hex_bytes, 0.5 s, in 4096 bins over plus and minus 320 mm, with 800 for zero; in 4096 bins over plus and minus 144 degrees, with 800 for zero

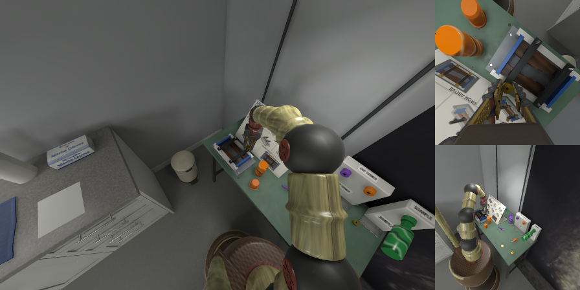R 193 766 495, 0 100 0, -96 0 27, 25. Base. Camera 877, 0 84 55, 100 0 0

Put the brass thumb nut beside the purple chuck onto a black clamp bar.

7F57FB821800800800FFF800800800
